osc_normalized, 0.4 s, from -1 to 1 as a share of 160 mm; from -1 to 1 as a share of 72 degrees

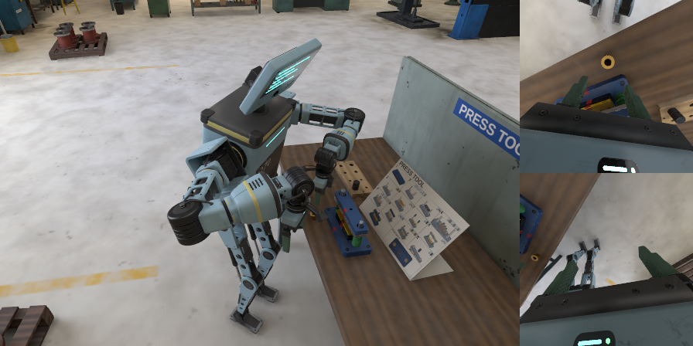R 345 -350 314, 0 1 -100, 0 -100 -1, 110. L 304 61 137, 0 0 -100, 0 100 0, 65. Base. Camera 582 -1029 1087, -37 71 -60, 89 46 0

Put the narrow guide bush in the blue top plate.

[0.000, 0.000, 0.000, 0.000, 0.000, 0.000, -1.00, -0.086, 0.006, -0.411, 0.000, -0.001, 0.071, 0.04, 0.000, 0.000, 0.000]
